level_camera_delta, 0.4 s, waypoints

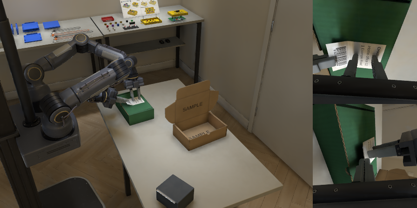R -205 992 1551, 81 46 36, 42 -89 19, 0. L -139 997 1585, 11 96 -24, 90 0 43, 29. Base. Camera 1085, -1 55 84, 100 2 0

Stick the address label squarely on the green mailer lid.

R500495500500500500512 L500511500500500500499 B500500500
